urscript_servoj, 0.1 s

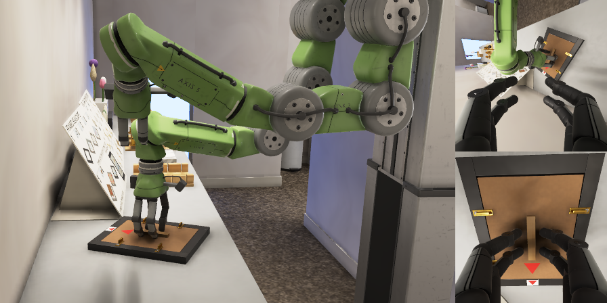R joints -13 6 22 73 45 -127 -10, 503 -98 32, -1 0 -100, 37 93 0, 28, tips 19 -22 146, 18 22 147, -18 22 146, -18 -22 146. L joints 6 -1 75 43 113 -149 -11, 535 63 321, -1 -73 -68, 0 68 -73, 45, tips 18 30 146, 18 -30 147, -18 -31 147, -18 30 147. Torso joints 774. Base. Camera 489 1090 510, -14 -96 -23, -99 13 4
servoj([-0.2308, 0.1008, 0.3825, 1.2828, 0.7849, -2.2117, -0.1765]) # right
rq_move(199) # right
set_thumb([0.019, -0.022, 0.146]) # right
set_index([0.018, 0.022, 0.147]) # right
set_middle([-0.018, 0.022, 0.146]) # right
set_ring([-0.018, -0.022, 0.146]) # right
servoj([0.1075, -0.0129, 1.3160, 0.7588, 1.9804, -2.6040, -0.1929]) # left
rq_move(165) # left
set_thumb([0.018, 0.030, 0.146]) # left
set_index([0.018, -0.030, 0.147]) # left
set_middle([-0.018, -0.031, 0.147]) # left
set_ring([-0.018, 0.030, 0.147]) # left
set_torso([0.774])
set_base([0.000, 0.000, 0.0000])

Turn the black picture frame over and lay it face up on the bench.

servoj([-0.2320, 0.0994, 0.3813, 1.2841, 0.7821, -2.2068, -0.1782]) # right
rq_move(205) # right
set_thumb([0.019, -0.020, 0.146]) # right
set_index([0.018, 0.019, 0.147]) # right
set_middle([-0.018, 0.020, 0.146]) # right
set_ring([-0.018, -0.020, 0.146]) # right
set_index([0.018, -0.031, 0.147]) # left
set_middle([-0.018, -0.030, 0.147]) # left
set_base([0.000, 0.000, 0.0002])
